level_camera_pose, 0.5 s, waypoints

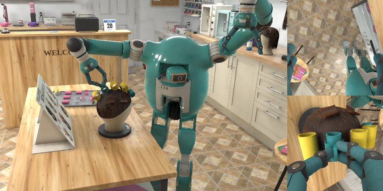R -202 452 1420, 50 86 15, 82 -52 24, 1, tips 0 -9 144, 12 9 146, -12 9 146. L 406 227 1217, 0 100 0, -97 0 23, 126, tips 0 75 145, 12 -74 147, -12 -74 147. Base. Camera 722, 1 34 94, 100 -2 0
R449613605550586515582448524001t500500500i500500500m500500500 L602557554500600500403500523126t500500500i500500500m500500500 B500500500

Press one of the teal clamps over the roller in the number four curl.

R449612605549586515582448523000t500510496i500491497m500492497 L602556554500600500403500523126
